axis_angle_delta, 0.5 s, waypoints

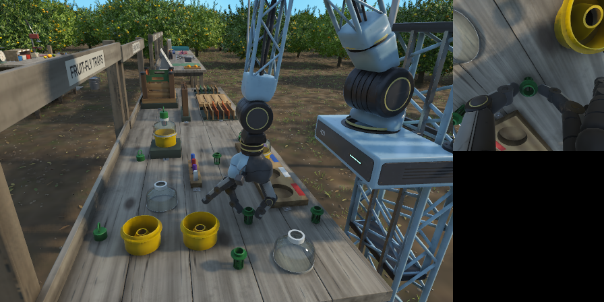R 430 94 47, 0 0 -100, 86 -52 0, 35, tips 0 -30 176, 30 123 158, 0 28 178, -30 123 158. Base. Camera 570 778 518, -10 -92 -39, -99 10 1

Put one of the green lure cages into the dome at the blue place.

position: 0.0 -0.2 1.6; gripper: 1.9; thumb: 0.0 0.6 -0.2; index: 0.0 -1.5 1.1; middle: 0.0 -0.9 -0.3; ring: 0.0 -1.5 1.1
